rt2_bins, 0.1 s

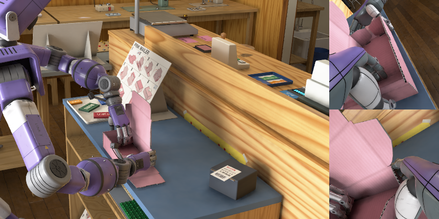R 481 -134 840, 12 93 -34, 99 -12 0, 96, tips -17 -16 112, 22 121 114, 5 115 124, -13 116 118. L 475 36 833, -2 10 -100, -13 99 10, 45, tips 15 -19 124, 21 -77 125, 4 -82 125, -13 -79 121. Base. Camera -124 -1613 1670, 41 83 -37, 90 -43 3

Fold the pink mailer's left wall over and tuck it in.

0 128 128 128 128 128 128 0 128 128 128 128 128 128 128 128 128 128 128 128 128 129 127 135 129 127 154 128 128 128 128 128 128 128 128 128 128 128 128 128 128 128
